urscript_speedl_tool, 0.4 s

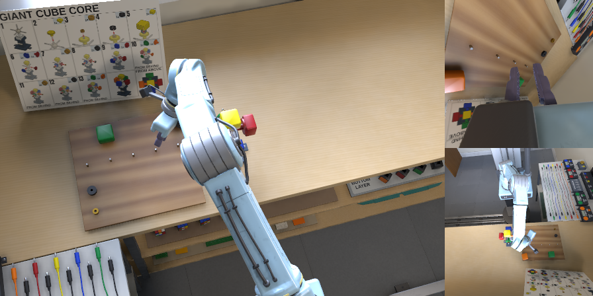R -82 1204 548, -33 84 -44, -34 -54 -77, 22. Base. Camera 1336, 6 92 40, 100 -6 0

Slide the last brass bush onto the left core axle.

speedl(in_tool([-0.089, 0.135, 0.201, -0.04, -0.20, -1.16]), a=5)
rq_move(177)
set_base([0.000, 0.000, 0.000])
